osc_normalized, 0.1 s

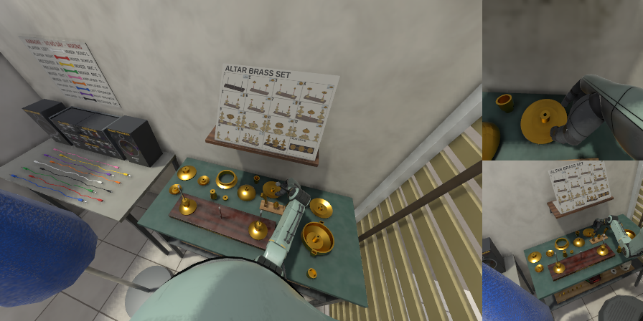R 614 -363 59, 36 30 -88, 64 -76 0, 34, tips 20 20 148, 20 93 150, 8 52 90, -13 48 79. Base. Head -12 46. Camera 108 -17 902, 67 -15 -72, -21 -98 0

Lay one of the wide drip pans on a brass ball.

[0.019, 0.011, -0.016, 0.000, 0.000, 0.000, 0.43, 0.000, 0.009, 0.000, 0.000, -0.014, 0.000, 0.000, 0.000, 0.000, 0.000, 0.000, 0.000, 0.000, 0.000, 0.000, 0.000, 0.000]
